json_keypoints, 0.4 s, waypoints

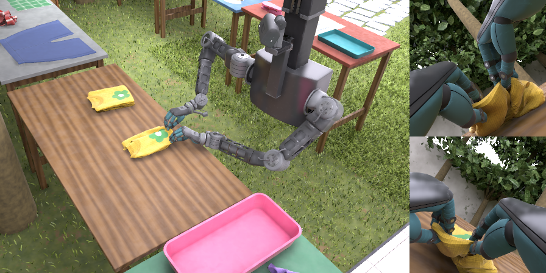R 366 -410 67, 66 -9 -75, 74 -10 66, 0, tips 16 42 124, 22 55 127, 2 49 125, -13 47 122. L 396 -354 48, 65 -60 -47, -34 31 -88, 2, tips 14 -35 125, 22 -52 126, 2 -51 127, -13 -47 122. Base. Camera 1448 777 1335, -58 -51 -63, -69 72 6
{"right": {"points": [287.2, -399.8, 157.0, 358.9, -409.0, 60.7, 373.7, -411.0, 74.0], "thumb": [15.8, 42.3, 124.4], "index": [22.5, 55.4, 127.0], "middle": [1.7, 49.3, 125.4], "ring": [-12.5, 47.1, 121.7]}, "left": {"points": [318.0, -281.8, 103.7, 391.9, -350.7, 38.0, 399.4, -357.7, 57.5], "thumb": [14.5, -34.7, 125.1], "index": [21.5, -52.5, 125.8], "middle": [2.3, -51.0, 126.9], "ring": [-12.7, -47.1, 121.7]}, "base": [0.0, 0.0, 0.000]}

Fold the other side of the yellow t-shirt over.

{"right": {"points": [287.0, -399.9, 157.0, 358.7, -409.1, 60.7, 373.5, -411.1, 74.0], "thumb": [21.4, 84.0, 98.7], "index": [17.9, 24.9, 111.4], "middle": [5.5, 37.2, 118.1]}, "left": {"points": [317.9, -281.6, 106.0, 392.2, -350.9, 41.4, 399.1, -357.1, 59.1], "thumb": [21.7, -79.9, 99.6], "index": [18.4, -26.9, 111.9], "middle": [5.8, -34.7, 117.5], "ring": [-12.7, -47.0, 121.7]}}
